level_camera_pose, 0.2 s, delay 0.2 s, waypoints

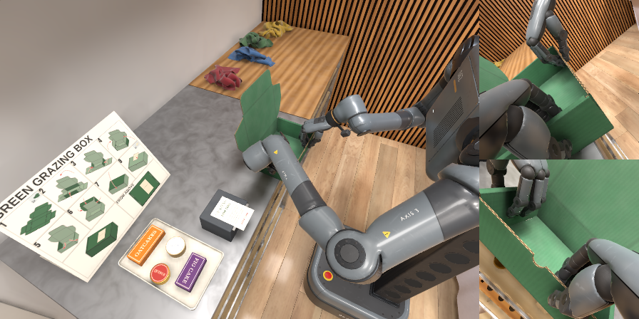R 268 697 699, -1 100 1, -95 -1 32, 0, tips 17 40 123, 24 55 124, 6 52 125, -13 49 120. L 128 709 586, 7 99 12, -49 14 -86, 16, tips 17 -32 121, 25 -64 125, 6 -65 124, -14 -64 121. Base. Camera 1555, 0 75 67, 100 1 0
R567674425499600501405499532000t500500500i500500500m500500500r500500500 L532677397507599512451514414016t500500500i500500500m500500500r500500500 B500500500

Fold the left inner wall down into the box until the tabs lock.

R568674425500600501405499532000t503528486i498481491m500492496r500498499 L531677396508599514452516414001t501482494i498521492m500509497r500504499
